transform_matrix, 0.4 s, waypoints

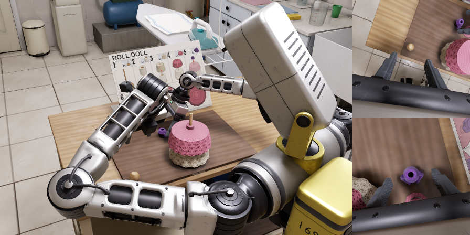R 607 -64 54, 14 42 -90, 95 -31 0, 82. L 422 179 230, 42 -5 -91, -11 -99 0, 58. Camera -234 597 800, 64 -54 -55, -64 -77 2
right matrix: 0.279 0.951 0.136 0.607 0.854 -0.310 0.418 -0.064 0.440 0.000 -0.898 0.054; gripper: 0.082
left matrix: 0.899 -0.112 0.423 0.422 -0.101 -0.994 -0.049 0.179 0.425 0.001 -0.905 0.230; gripper: 0.058

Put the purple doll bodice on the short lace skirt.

right matrix: 0.279 0.950 0.138 0.609 0.853 -0.311 0.419 -0.058 0.441 0.001 -0.898 0.032
